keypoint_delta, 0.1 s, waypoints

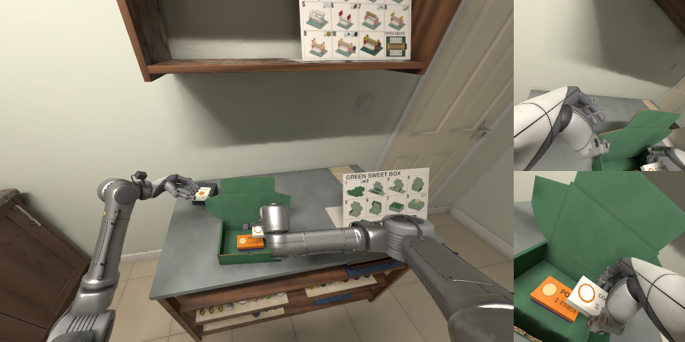R 32 598 423, 0 100 0, -5 0 100, 52, tips 13 15 134, 25 84 135, 7 84 135, -11 84 131. L -240 452 482, 84 55 1, 7 -9 -99, 34, tips 14 -25 134, 24 -75 136, 7 -75 135, -12 -77 132. Base. Camera 715, 0 59 81, 100 0 0

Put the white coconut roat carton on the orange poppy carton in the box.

R437536494498501517502500488t498512498i499494499m500497499r500499500 L508504511513476506514476497t500500500i500499500m500500500r500500500 B500500500
